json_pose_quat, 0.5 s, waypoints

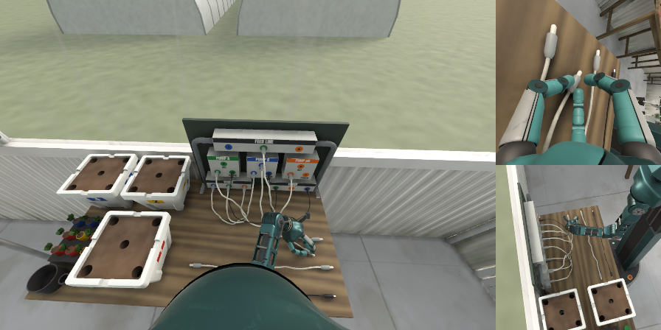R 308 -279 786, -52 -56 -64, -85 35 38, 18, tips 0 -16 152, 17 10 152, -14 8 152. Base. Camera 108 -8 1566, 67 -7 -74, -10 -100 0
{"arm": {"position": [0.308, -0.279, 0.786], "rotation": [0.417, 0.566, -0.709, 0.063], "gripper": 0.018, "thumb": [0.000, -0.016, 0.152], "index": [0.017, 0.010, 0.152], "middle": [-0.014, 0.008, 0.152]}, "base": [0.000, 0.000, 0.000]}

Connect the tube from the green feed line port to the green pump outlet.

{"arm": {"position": [0.308, -0.279, 0.776], "rotation": [0.417, 0.565, -0.709, 0.064], "middle": [-0.012, 0.007, 0.153]}}
